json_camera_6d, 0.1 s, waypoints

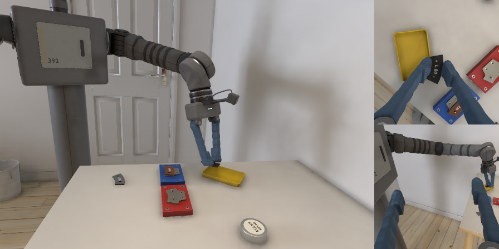R -522 -186 553, 81 -6 59, 59 15 -79, 124. L 68 97 606, 17 98 6, -71 17 -68, 20. Camera 328, 5 -96 -28
{"right": {"position": [-0.522, -0.186, 0.553], "rotation": [0.046, -0.986, -0.159, 0.590, 0.155, -0.792], "gripper": 0.124}, "left": {"position": [0.068, 0.097, 0.606], "rotation": [0.683, -0.069, -0.727, -0.710, 0.167, -0.684], "gripper": 0.020}}

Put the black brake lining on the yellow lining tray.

{"right": {"position": [-0.522, -0.186, 0.553], "rotation": [0.046, -0.986, -0.159, 0.591, 0.155, -0.792], "gripper": 0.124}, "left": {"position": [0.094, 0.099, 0.623], "rotation": [0.769, -0.055, -0.636, -0.617, 0.195, -0.763], "gripper": 0.014}}
